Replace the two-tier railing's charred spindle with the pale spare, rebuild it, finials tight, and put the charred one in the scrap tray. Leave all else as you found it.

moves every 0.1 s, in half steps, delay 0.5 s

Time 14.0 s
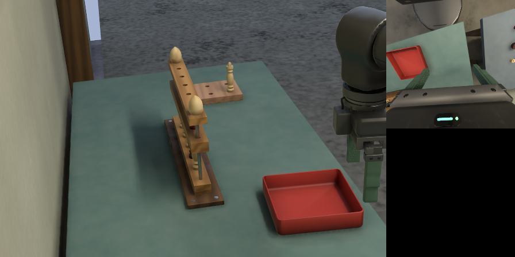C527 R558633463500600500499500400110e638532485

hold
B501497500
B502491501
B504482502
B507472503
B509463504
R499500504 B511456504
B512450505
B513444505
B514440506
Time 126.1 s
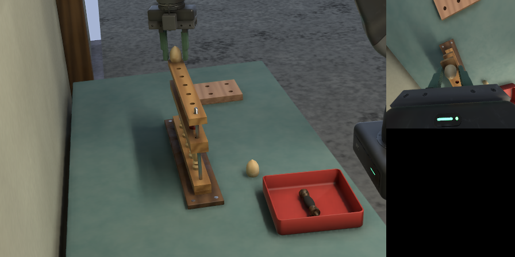C527 R480634618500600500600500495038e566547595

R502498500500432500500
hold
hold
R502498498500500500500
hold
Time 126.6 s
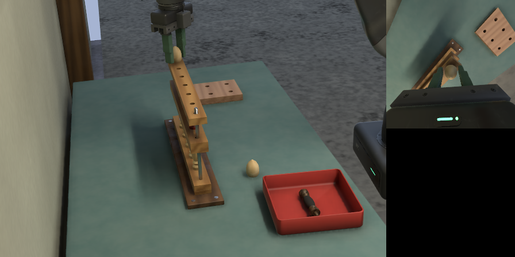C527 R480634618500600500549500587038e566547595

hold
R502498498500550502500
R502500498500600502500
R502500498500616500500
R502500498500616500500
R502500498500616502500
R500500498500618502500
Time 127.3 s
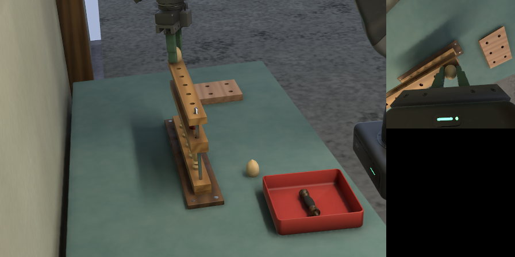C527 R480634618500600500535500594028e566547595

R500500498500618502500
R500500498500618502500
R500500498500618502500
R500500498500616500500
R500500498500616500500
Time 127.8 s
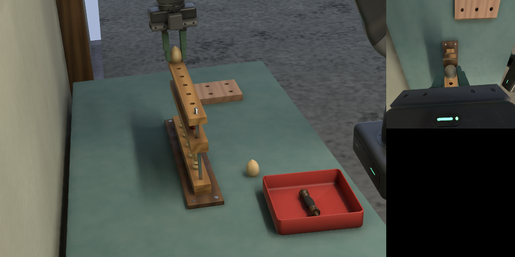C527 R480634618500600500599500511028e566547595

R500500498502618502500
R500500498502618500500
R500500498500616500500
R500500500502616500500
R500500500502618500500
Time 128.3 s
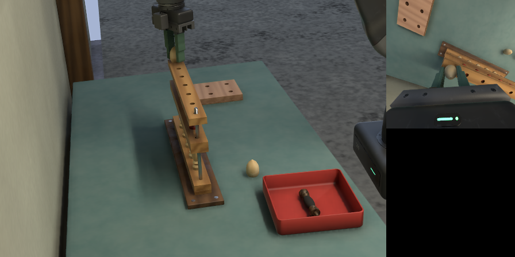C527 R480634618500600500553499415028e565548595

R500500500502618500500
R500500500500618500500
R500500500500618500500
R500500500502616500500
R500500500500616500500
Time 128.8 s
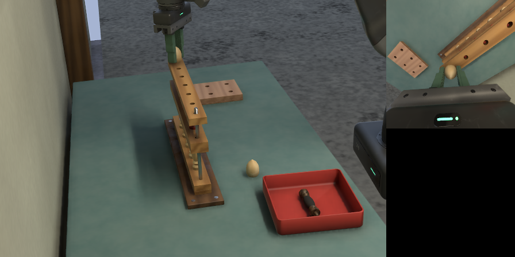C527 R480634618500600499447500415028e566547595

R500500500500618500500
R502500500500618500500
R502500500500618500500
R502500500500618500500
R502500498500608500510
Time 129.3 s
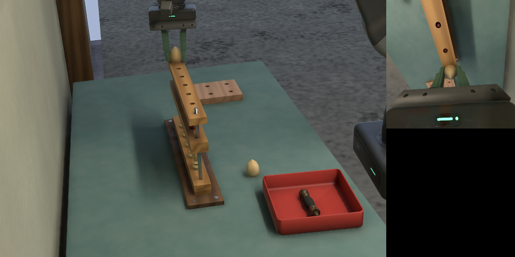C527 R480634618499600500401500511028e566547595

R502500498500566500500
R502500498498524500500
hold
R502498500500492500500
R502496500502448500500
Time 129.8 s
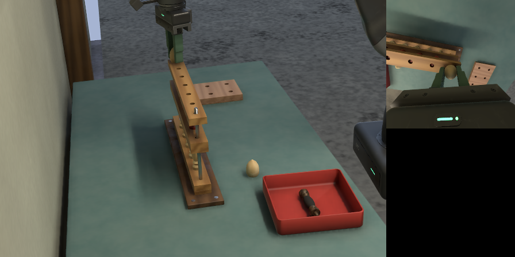C527 R480634618500600500466500594028e566547595

R502498500500404500500
R502498498500386500500
R502498498500384500500
R502498498500384500500
R500500500500384500500
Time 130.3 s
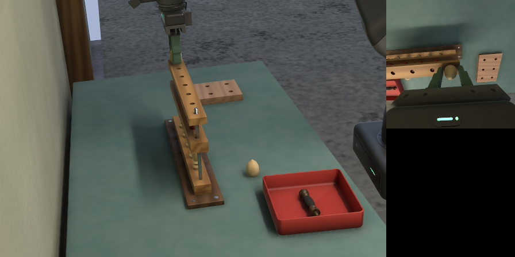C527 R480635618500600500478500598038e566547595

R502500500500382500500
R502498500500382500500
R502498498500384500500
R502498498500384500500
R502498498500382500500
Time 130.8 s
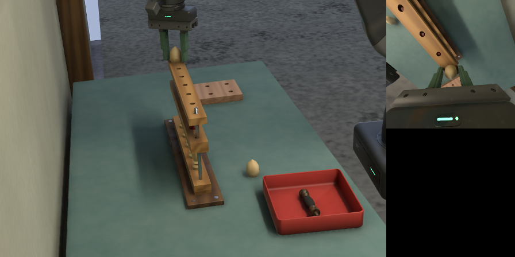C527 R480635618500600500404500527038e566547595

R502498500500382500500
R502498500500384500500
R502498500500384500500
R502498498500382500500
R502500498500382500500
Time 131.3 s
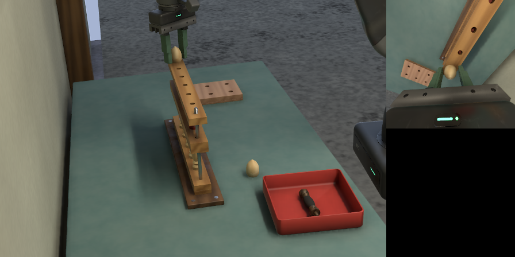C527 R480635618500600500434500425038e566547595

R502500498500384500500
R502498500500384500500
R502498500500382500500
R502498500500382500500
R502498498500384500500
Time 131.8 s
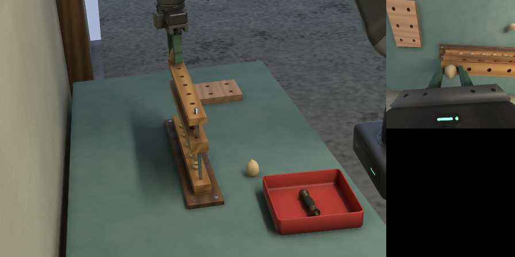C527 R480635618500600500539500408038e566547595

R502498498500384502500
R502500498500382502500
R502498500500382500500
R500498500502382500500
R500498500500392500478
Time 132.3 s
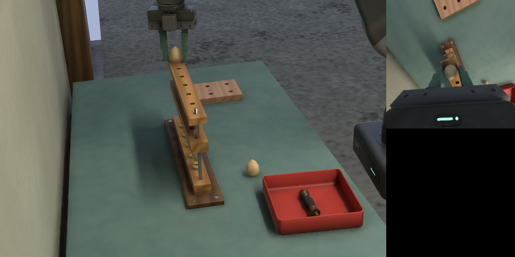C527 R480634618500600500600500495038e565548595

R502498498500434500500
R502500498500476502500
hold
R502498500
hold
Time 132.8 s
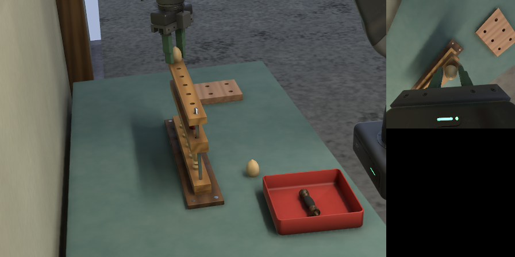C527 R480635618500600500548500588038e565547595

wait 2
R502498498500550500500
R502498498500600500500
R502498498500616500500
R502498498500618500500
R502498498500618500500
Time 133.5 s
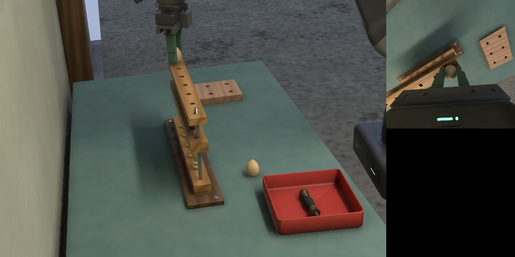C527 R480635618500600500530500595028e566547595

R500498498500616500500
R500498498500616500500
R500498498500618500500
R500498498500618500500
R500498498500618500500
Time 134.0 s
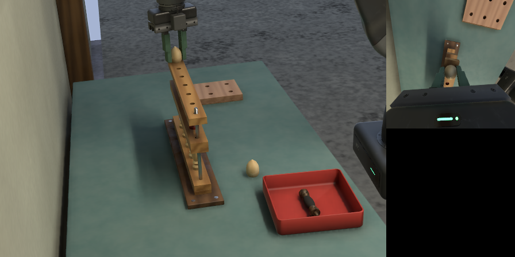C527 R480635618500600500595500532028e566547595

R500498498500616500500
R500498498500616500500
R500498498500618500500
R500498498500618502500
R500498498500618502500
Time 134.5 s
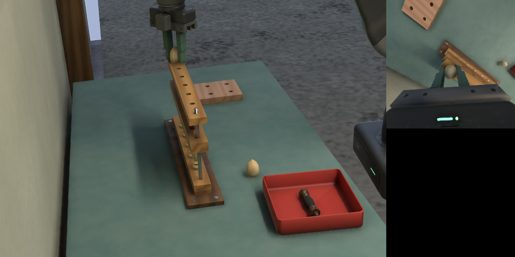C527 R480635618500600500570500429028e565547595

R500498500500618500500
R500498500500616502500
R500498500500616502500
R500498500500618500500
R500498500500618502500
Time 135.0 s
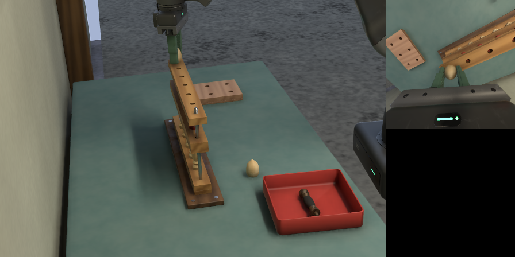C527 R480635618500600500467500406028e566547595

R500498500500616502500
R500498500500616500500
R502498500502618500500
R502498500502618500500
R502498500500618500500
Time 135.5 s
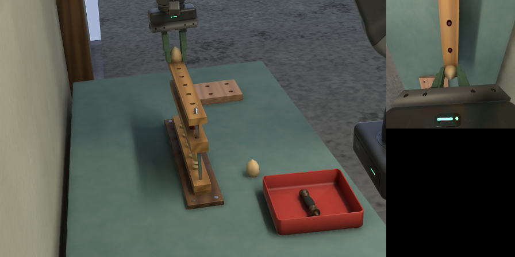C527 R480635618500600500401500489028e565548595

R502498500500610500510
R502498498502568500500
hold
R502498498500504500500
R502498500500494500500
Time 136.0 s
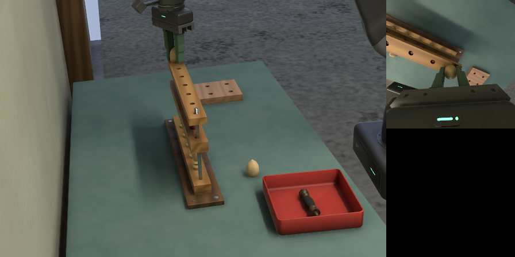C527 R480635618500600500447500585028e565548595

R502498500500454500500
R502498500500412500500
R502500498500394500500
R502500498500392500500
R502498498500392500500
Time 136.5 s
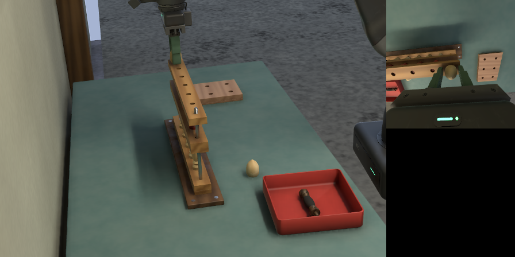C527 R480635618500600500485500599038e565547595

R502498500500398500478
R502498500500438500500
R502498500500480500500
hold
hold
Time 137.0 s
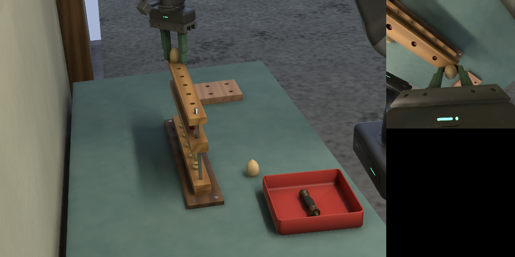C527 R480635618500600500415500553038e565547595

hold
R500498498500508500500
R500498498500546500500
R500498498500588500500
R500498498500608502500
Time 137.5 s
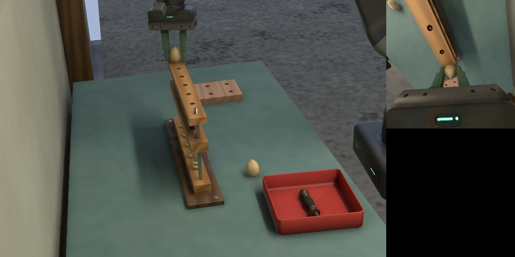C527 R480635618500600500402500518028e565547595

R500500498500614502500
R502500500500614500500
R502500500500608500500
R502498498500568500500
R504498499500528500500
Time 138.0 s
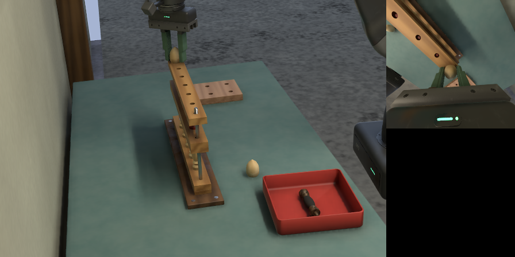C527 R480635618500600500417500556029e565548595

hold
hold
R504498499500504500521
hold
R504500499
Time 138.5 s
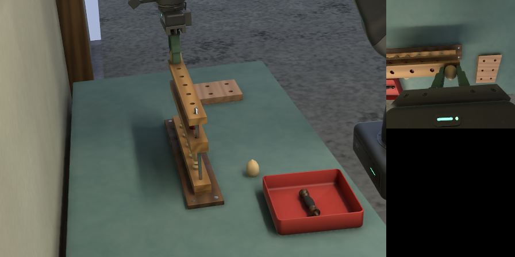C527 R480635618500600500482500598029e565548595

hold
R502498500500504500500
hold
R502496500
R502482498
R503462497
R508436492
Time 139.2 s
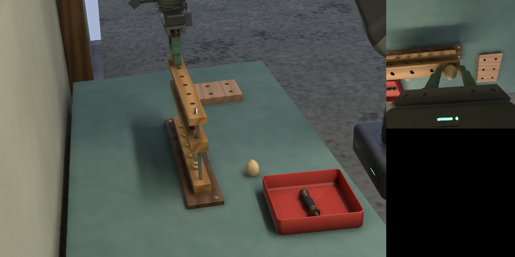C527 R480635618500600500484500599049e566547595

R516420483500494500500
R531442464500462500500
R545476449500428500500
R550496442500408500500
R550500442500400500500
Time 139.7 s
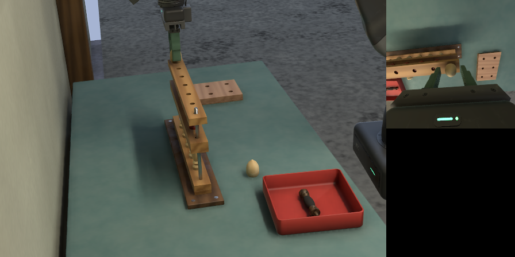C527 R480631618500600500486500599049e567547595

R548500443500398500500
R547500445500398498500
R547502445500398498500
R550502444500398500500
R550500444498396500500
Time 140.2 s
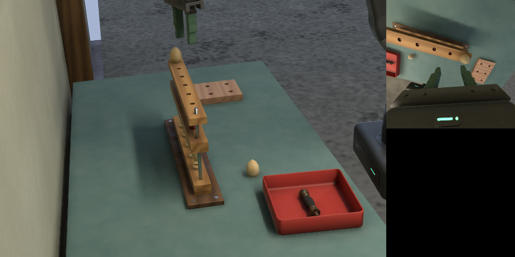C527 R489619607500600500442500581049e578541591

R550500444498396500500
R547504445500398500500
R545510445500398500500
R543520446500398498500
R539530447500398498500
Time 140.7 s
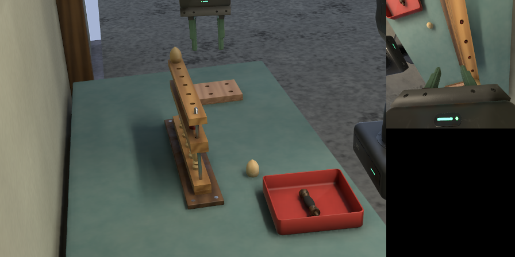C527 R502620592500600501400500497049e591536587

R532540452498398500500
R526550459498398500500
R518560467500398500500
R511566472500398500500
R505568477500398500500
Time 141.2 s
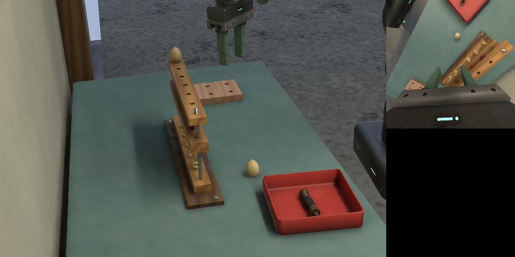C527 R515623576500600501448500415049e602534585

R505568479500396500500
R505566479500396500500
R505568479500400500500
R505570479500410500500
R504568481500424500500
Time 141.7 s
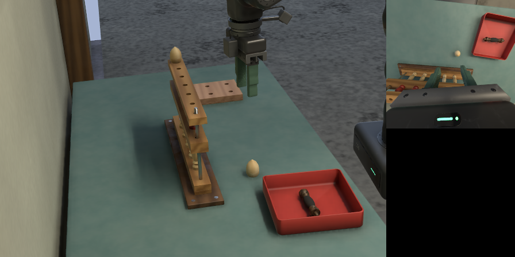C527 R521638565500600500542500409049e600534581

R503556488498456500500
R500540498498486500500
R502522502
hold
hold
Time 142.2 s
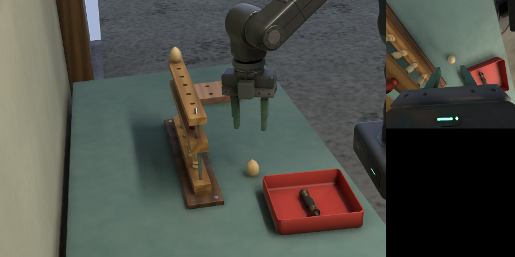C527 R522657559500600500598500481049e590538575

hold
hold
R502510500
R502522500500500502496
R502538502
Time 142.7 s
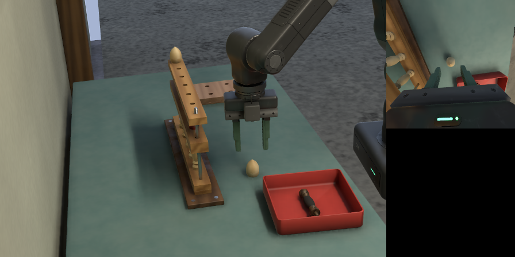C527 R522667557500600500600500501049e583541571

R502548502
R502550502
R502542500
R502530500
R502520500
R502510502
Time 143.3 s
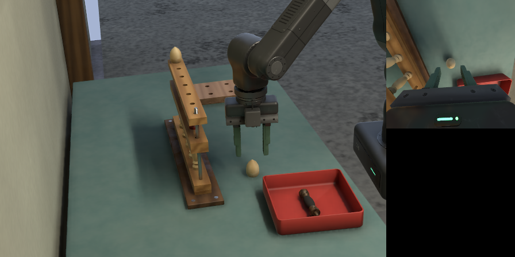C527 R522672557500600500600500501049e580542569

hold
hold
R502498500500500500471
hold
hold
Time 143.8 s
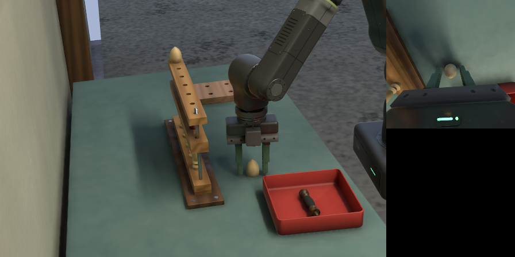C527 R522682557500600500600500501045e573547566

hold
hold
hold
hold
hold
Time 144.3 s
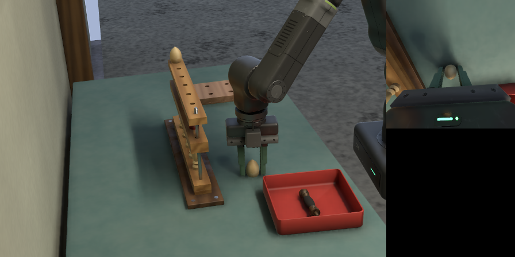C527 R522683557500600500600500501028e572547565

R502482500
R502462500
R502432500
R500408498500492500500
R502394492500462500500
R505392489500432500500
R505392489502420500500
R503394488502416500500
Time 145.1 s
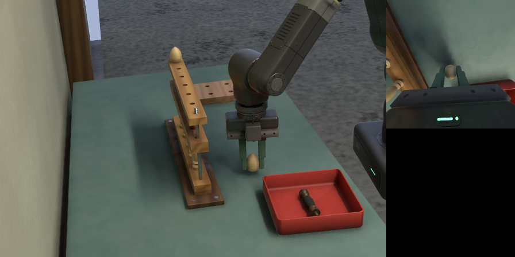C527 R522677557500600500600500501028e575545567

R495394485500416498500
R484398482500416498500
R461412475500416500500
R439428470500416500500
R418458465500418500500
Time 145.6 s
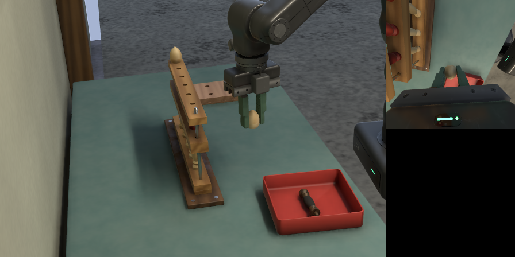C527 R522648555499600500586501550028e594536575

R406486464500420500500
R411504469500430500500
R428508475500448500500
R458516486500472502500
R483524494
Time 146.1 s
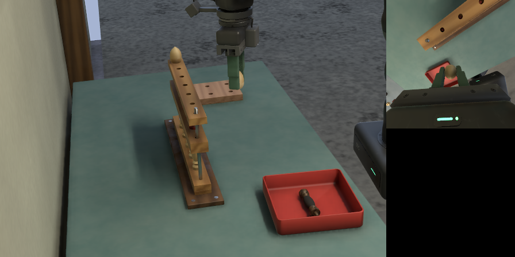C527 R512624548500600500523500597028e597535577

R498516500
R502506502498500500500
hold
R502498502500500500500
R502500500
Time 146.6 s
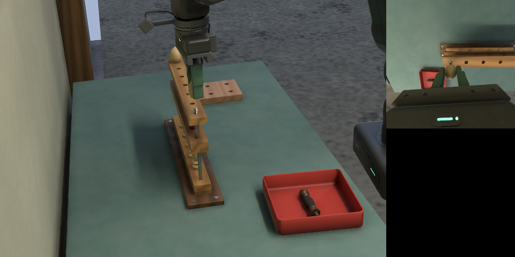C527 R493626541500600501476499597028e579543568

R502506500
R502514500
R502516502
R502514502500498500500
R502512502
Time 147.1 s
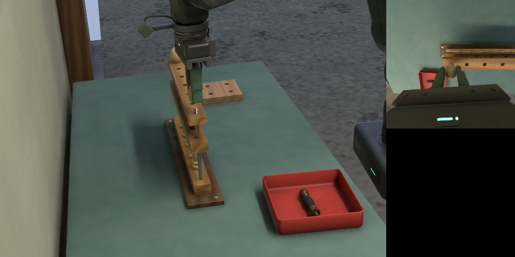C527 R493628541500600500475500597028e578544568

R502512500
R504512501
R502516500
hold
R502504500
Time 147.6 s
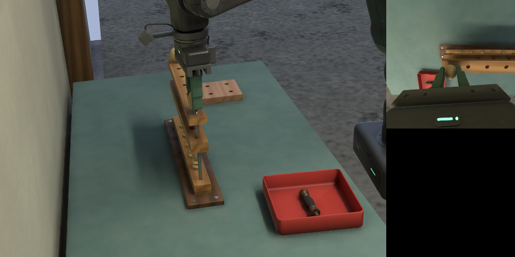C527 R493632541500600500475500597028e577544567

hold
hold
R502504500500550500500
R502504500500600500500
R502504500500616500500
R502504500500618500500
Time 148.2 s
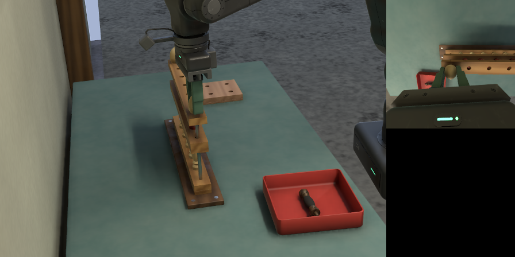C527 R493634541500600500475500597028e576544567

R502504500500620500500
R502504500500620500500
R502504500500618500500
R502504500500618500500
R502504500500618500500
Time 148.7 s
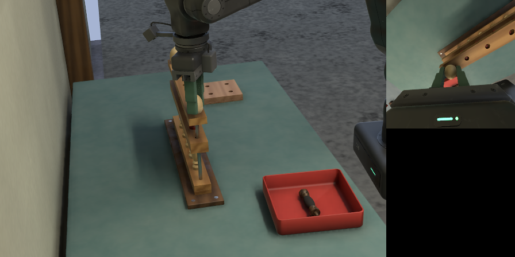C527 R493634541500600500543500590028e576545567

R502504500500618500500
R502504500500620500500
R502504500500620500500
R502504500500618500500
R502504500500618500500
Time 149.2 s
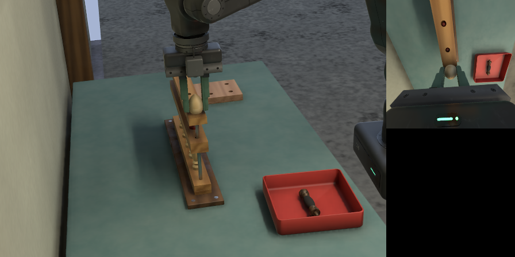C527 R493634541500600500600500500028e576545567

R502504500500618500500
R502504500500618500500
R502504500500620500500
R502504500500620500500
R502504500500618500500
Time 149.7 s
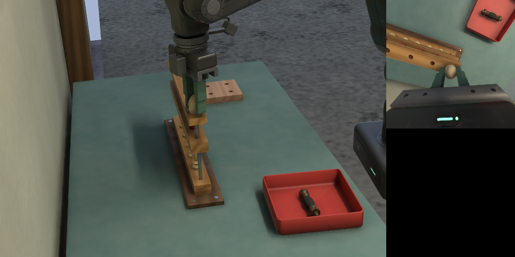C527 R493634541500600500544500410028e576545567

R502504500500618500500
R502504500500618500500
R502504500500618500500
R502504500500618500500
R502504500500620500500
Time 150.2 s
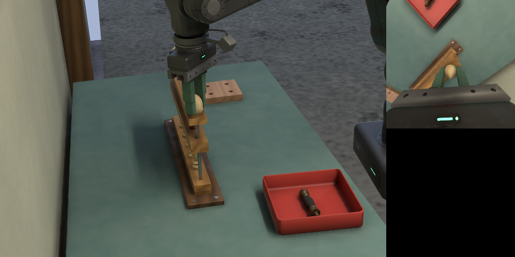C527 R493634541500600500438500422028e576545567

R502504500500620500500
R502504500500610500511
R502502500500568500500
R502498500500516500500
R502498500500456500500
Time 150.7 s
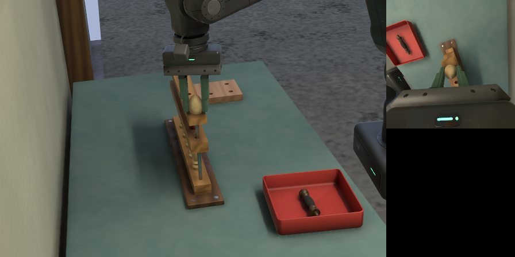C527 R493634541500600500402500522028e576545567

R502498500500408500500
R502498500500386500500
R502498500500382500500
R502498502500382500500
R502498502500384500500
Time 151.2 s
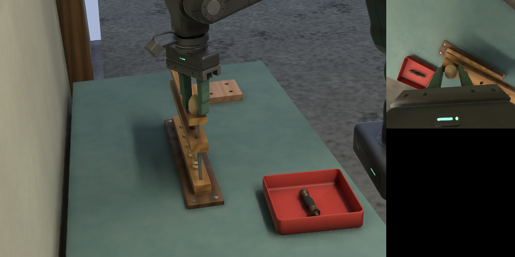C527 R493634541500600500429500571039e576545567

R502498502500384500500
R504498501500382500500
R504498501500382500500
R502498500500384500500
R502498502500384500500
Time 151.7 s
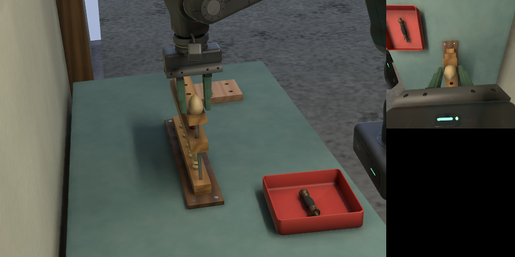C527 R493634541500600500404500471039e576545567

R502498502500382500500
R502498502500382500500
R502498500500384500500
R502498500500384500500
R504500501500382500500
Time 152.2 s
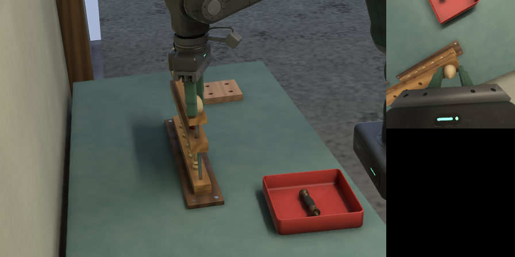C527 R493634541500600500484500401039e576544567

R503500503500382500500
R502498502500384500500
R502498502500384500500
R502498500500382500500
R502498500500382500500
